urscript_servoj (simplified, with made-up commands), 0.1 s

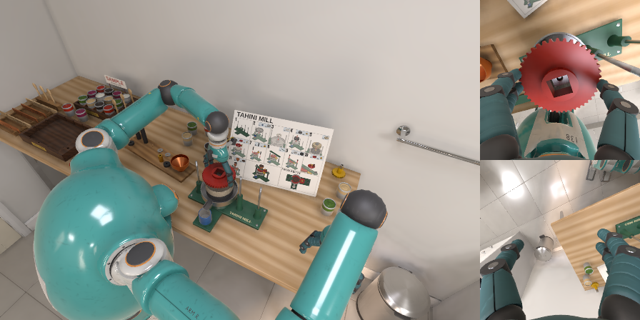R joints 104 99 -66 93 109 -110 -76, 399 -452 308, 1 0 -100, -14 99 0, 115, tips 0 -67 146, 12 65 147, -12 66 147. L joints 105 46 -66 110 -77 95 5, 384 39 183, 0 0 -100, 13 -99 0, 115, tips 0 67 146, 12 -65 147, -12 -65 147. Torso joints 468. Base. Camera 64 -546 926, 41 57 -71, 83 -55 3
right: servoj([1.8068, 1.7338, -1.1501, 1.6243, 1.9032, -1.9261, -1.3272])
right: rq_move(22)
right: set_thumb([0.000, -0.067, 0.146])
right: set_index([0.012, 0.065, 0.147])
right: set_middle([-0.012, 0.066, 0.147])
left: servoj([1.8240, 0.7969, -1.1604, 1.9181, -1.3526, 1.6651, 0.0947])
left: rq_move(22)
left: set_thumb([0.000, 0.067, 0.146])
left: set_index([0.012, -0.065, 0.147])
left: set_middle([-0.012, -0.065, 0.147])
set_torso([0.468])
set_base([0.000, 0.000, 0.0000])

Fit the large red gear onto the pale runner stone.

right: rq_move(23)
left: servoj([1.8162, 0.8031, -1.1610, 1.9330, -1.3649, 1.6552, 0.0990])
left: rq_move(53)
left: set_thumb([0.000, 0.047, 0.149])
left: set_index([0.012, -0.049, 0.150])
left: set_middle([-0.012, -0.050, 0.150])
